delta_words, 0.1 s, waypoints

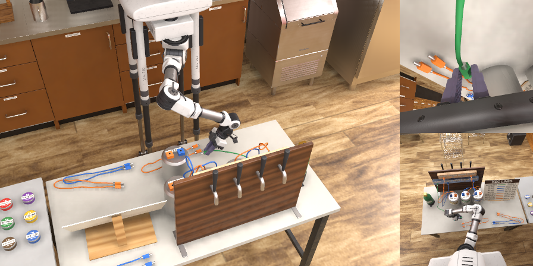R 56 1644 1504, -55 82 -15, 26 -1 -97, 17. Base. Camera 2450, 1 71 71, 100 -1 0

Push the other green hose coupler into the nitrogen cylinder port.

R right 3 up 25 away 85 tipnear 3 cw 3 tipright 4 close 17 B500500500
